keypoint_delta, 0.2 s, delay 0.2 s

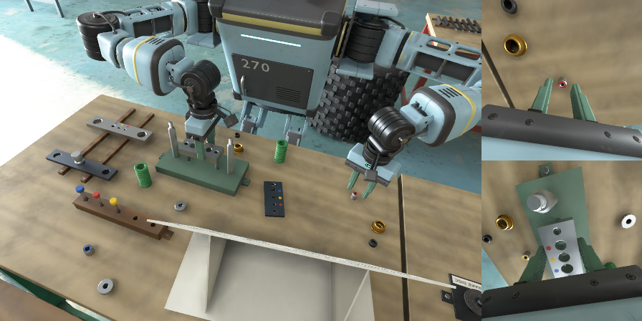R -77 523 564, 0 100 0, -35 0 -94, 52. L 339 571 471, 0 100 -1, -73 1 68, 32. Base. Camera 617, 3 71 71, 100 -4 0

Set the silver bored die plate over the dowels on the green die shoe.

R501517500496499492503499510 L500500500 B500500500
